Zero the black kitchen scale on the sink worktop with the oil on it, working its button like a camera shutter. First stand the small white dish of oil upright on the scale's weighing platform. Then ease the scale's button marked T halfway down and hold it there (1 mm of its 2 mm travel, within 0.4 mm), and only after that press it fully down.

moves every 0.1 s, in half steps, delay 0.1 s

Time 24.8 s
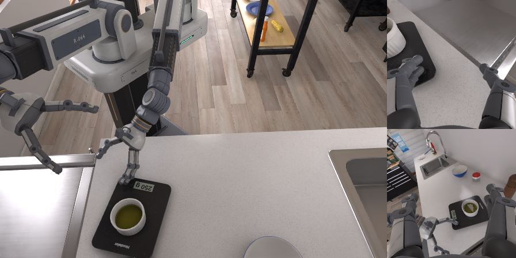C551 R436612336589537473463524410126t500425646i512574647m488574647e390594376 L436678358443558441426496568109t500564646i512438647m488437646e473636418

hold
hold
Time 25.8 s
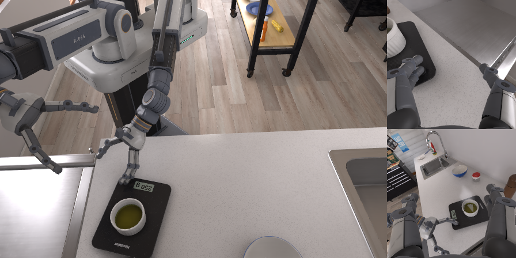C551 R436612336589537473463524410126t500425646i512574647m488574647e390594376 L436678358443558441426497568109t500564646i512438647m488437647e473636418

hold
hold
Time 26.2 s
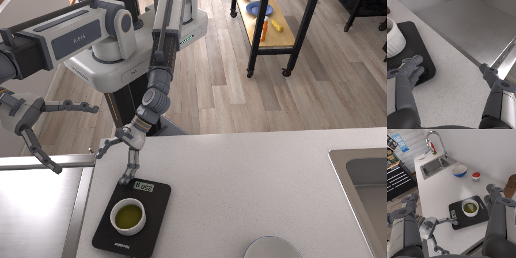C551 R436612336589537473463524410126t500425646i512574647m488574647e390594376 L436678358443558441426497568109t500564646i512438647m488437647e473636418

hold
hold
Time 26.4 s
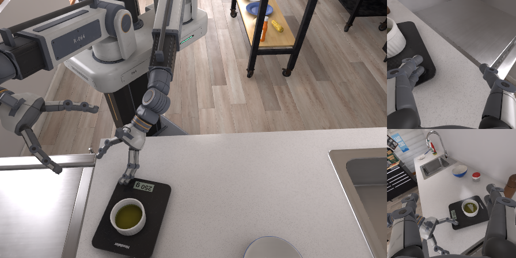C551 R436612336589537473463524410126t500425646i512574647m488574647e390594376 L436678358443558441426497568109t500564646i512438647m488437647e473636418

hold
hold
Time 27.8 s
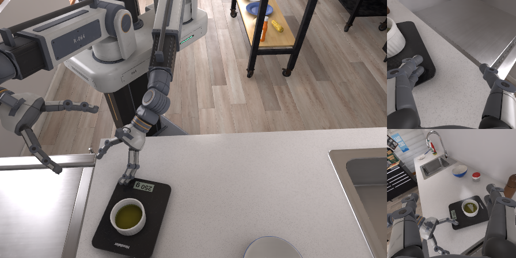C551 R436612336589537473463524410126t500425646i512574647m488574647e390594376 L436679358443557441426497568109t500564646i512438647m488437646e473637418

hold
hold
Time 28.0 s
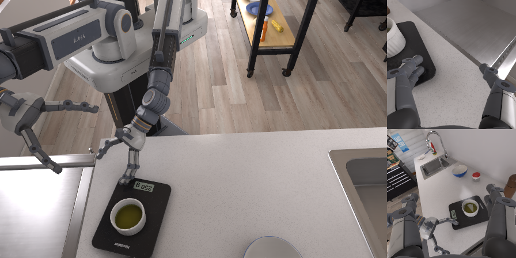C551 R436612336589537473463524410126t500425646i512574647m488574647e390594376 L436679358443557441426497568109t500564646i512438647m488437646e473637418

L501484503t500508500i500491500m500492501
L504464506i500489500m500491502
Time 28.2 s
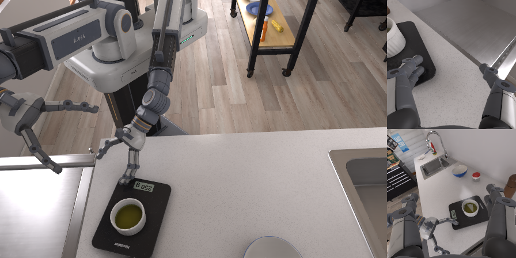C551 R436612336589537473463524410126t500425646i512574647m488574647e390594376 L436678358443558441426497568110t500564646i512437647m488437646e473636418

L515444515i500491499m500488499
L529434529t500505499m500495499
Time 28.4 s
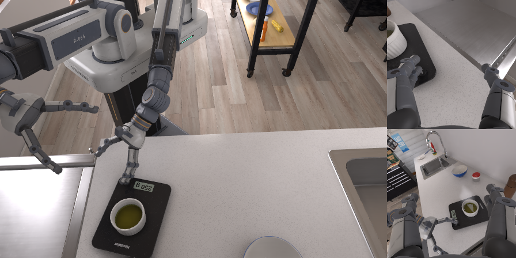C551 R436612336589537473463524410126t500425646i512574647m488574647e390594376 L437674359443558441426496568126t500571646i512428647m488429647e474631420

L542434545t500503500
L550440553i500499500
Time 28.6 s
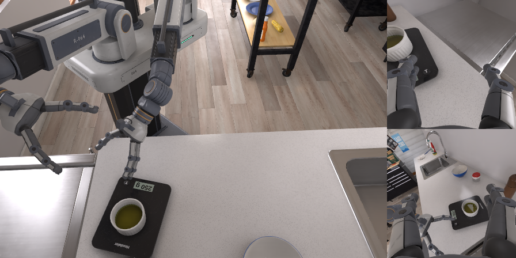C551 R436612336589537473463524410126t500425646i512574647m488574647e390594376 L440667362443558441426496567126t500574645i512427646m488426647e477626424

L549450550
L543460543m500501500
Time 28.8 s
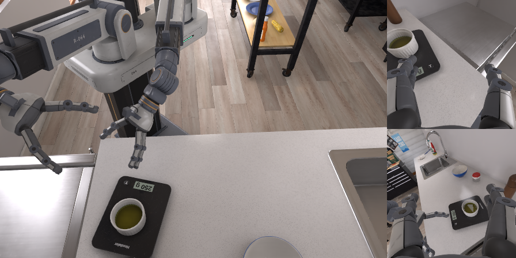C551 R436612336589537473463524410126t500425646i512574647m488574647e390594376 L446661368443558441426496567126t500575645i512426646m488425646e482621430

L531468534
L522476526
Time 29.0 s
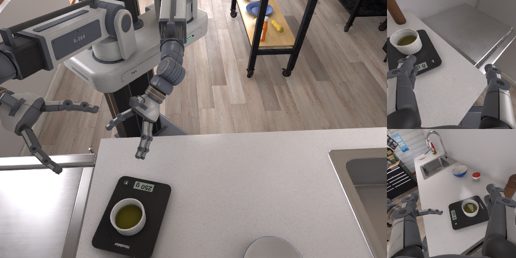C551 R436612336589537473463524410126t500425646i512574647m488574647e390594376 L450657372443557441426496567126t500575646i512426646m488426647e485619433

L512486513
hold
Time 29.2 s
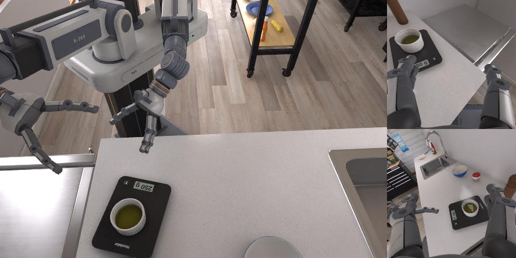C551 R436612336589537473463524410126t500425646i512574647m488574647e390594376 L452655374443557441426496568126t500575646i512426646m488427647e486617435

hold
L501498503
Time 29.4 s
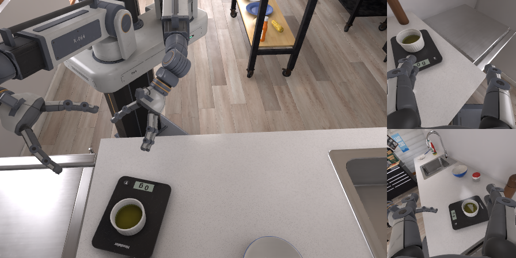C551 R436612336589537473463524410126t500425646i512574647m488574647e390594376 L452655374443557441426496568126t500575646i512426646m488427647e486617435

hold
hold
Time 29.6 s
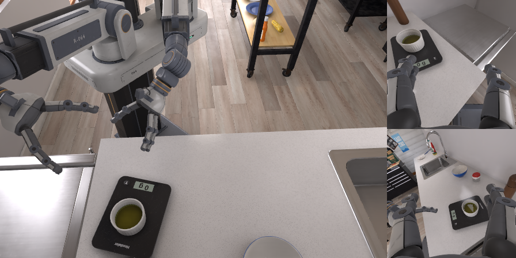C551 R436612336589537473463524410126t500425646i512574647m488574647e390594376 L452655374443557441426496568126t500575646i512426646m488427647e486617435

hold
hold
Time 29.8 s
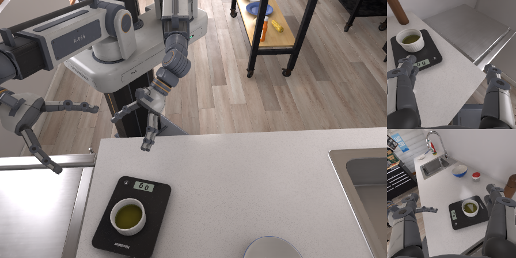C551 R436612336589537473463524410126t500425646i512574647m488574647e390594376 L452655374443557441426496568126t500575646i512426646m488427647e486617435

hold
hold
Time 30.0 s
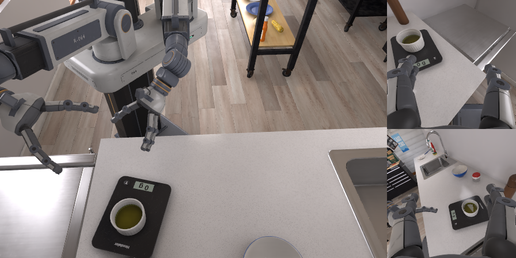C551 R436612336589537473463524410126t500425646i512574647m488574647e390594376 L452655374443557441426496568126t500575646i512426646m488427647e486617435

hold
hold
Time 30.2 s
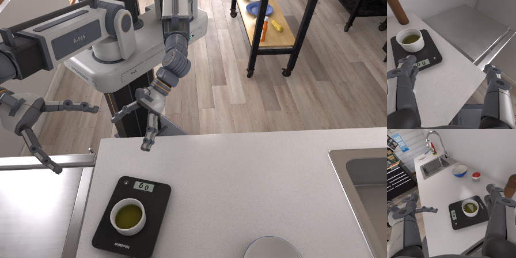C551 R436612336589537473463524410126t500425646i512574647m488574647e390594376 L452655374443557441426496568126t500575646i512426646m488427647e486617435

hold
hold
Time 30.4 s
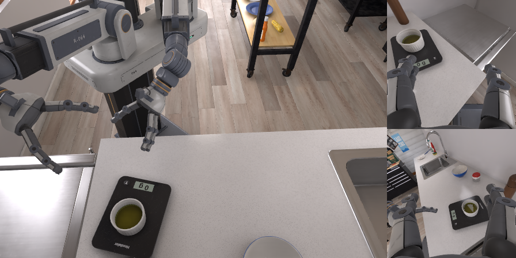C551 R436612336589537473463524410126t500425646i512574647m488574647e390594376 L452655374443557441426496568126t500575646i512426646m488427647e486617435

hold
hold
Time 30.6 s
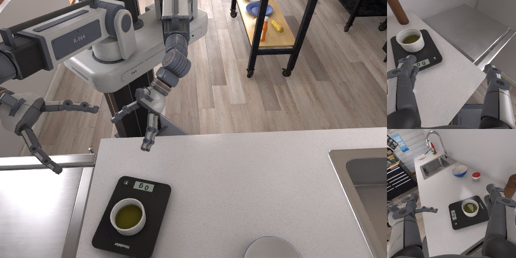C551 R436612336589537473463524410126t500425646i512574647m488574647e390594376 L452655374443557441426496568126t500575646i512426646m488427647e486617435

hold
hold
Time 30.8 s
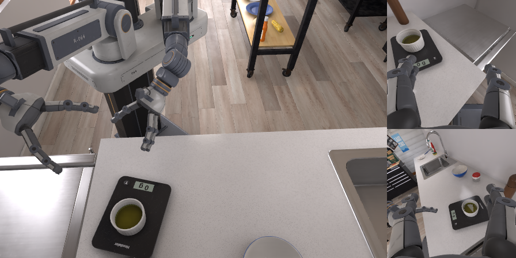C551 R436612336589537473463524410126t500425646i512574647m488574647e390594376 L452655374443557441426496568126t500575646i512426646m488427647e486617435

done
